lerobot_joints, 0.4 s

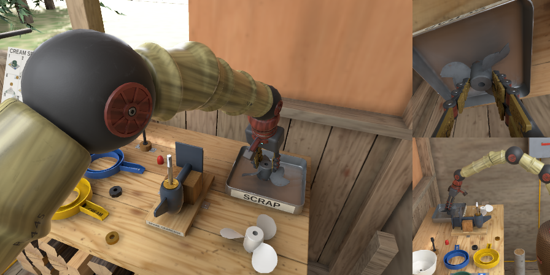R joints 36 29 22 65 2 39 -4, 693 -478 77, 34 -23 -91, 56 83 0, 43. Torso joints 109. Camera 71 -291 579, 83 0 -55, 2 -100 3
{"j1.pos": 36.2, "j2.pos": 29.0, "j3.pos": 22.3, "j4.pos": 65.4, "j5.pos": 1.8, "j6.pos": 38.7, "j7.pos": -3.5, "grip.pos": 33, "t1.pos": 108.8}

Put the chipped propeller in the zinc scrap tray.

{"j1.pos": 36.2, "j2.pos": 29.3, "j3.pos": 23.1, "j4.pos": 65.9, "j5.pos": 1.9, "j6.pos": 37.0, "j7.pos": -3.7, "grip.pos": 26, "t1.pos": 108.9}
